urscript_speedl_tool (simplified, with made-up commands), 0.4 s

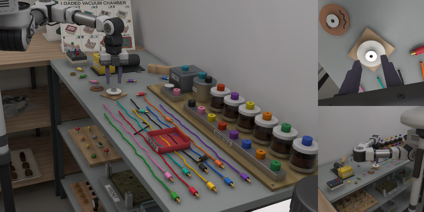R -157 612 1583, 0 100 0, 96 0 27, 36. Base. Camera 680, 2 41 91, 100 -5 0

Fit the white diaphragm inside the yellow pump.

speedl(in_tool([0.002, -0.001, 0.030, 0.00, 0.00, 0.00]), a=5)
rq_move(172)
set_base([0.000, 0.000, 0.000])
